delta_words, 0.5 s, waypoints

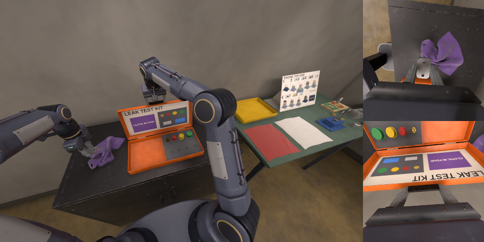R -143 399 560, -10 94 32, -96 0 -29, 80. L -434 501 308, 1 100 -1, -29 1 96, 33. Base. Camera 651, 0 70 71, 100 0 0

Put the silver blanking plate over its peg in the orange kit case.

R left 2 down 3 away 5 tipaway 0 open 15 L right 10 down 1 away 2 tipaway 0 close 5 B500500500
